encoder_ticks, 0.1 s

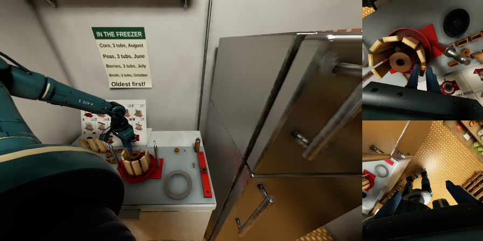R joints 150 45 -98 108 -38 108 -106, 282 -176 516, 0 1 -100, -9 -100 -1, 110. L joints -4 117 -32 109 -71 49 4, 308 510 142, 0 0 -100, 2 100 0, 18. Torso joints 489. Base. Head 34 34. Camera 103 50 586, 69 47 -55, 56 -83 0
3753,2559,929,3277,1617,3279,844,110,2001,3375,1681,3288,1242,2608,2088,18,489,0,0,2048,2436,2430

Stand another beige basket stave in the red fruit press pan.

3753,2559,929,3276,1617,3279,844,110,2002,3375,1680,3288,1242,2608,2088,23,489,0,0,2048,2435,2430
